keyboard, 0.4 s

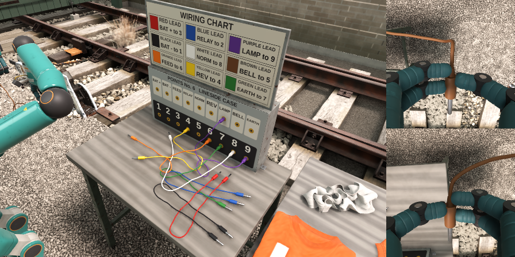R -585 590 918, 0 100 0, -78 0 63, 5, tips 0 -12 127, 12 8 130, -12 11 131. L -915 596 1183, -1 100 -1, -78 0 63, 4, tips 0 12 128, 12 -7 129, -12 -11 131. Base. Camera 1705, 1 62 79, 100 -1 0

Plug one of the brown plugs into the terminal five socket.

R> x5 L> x4 B 3 -12 0.0
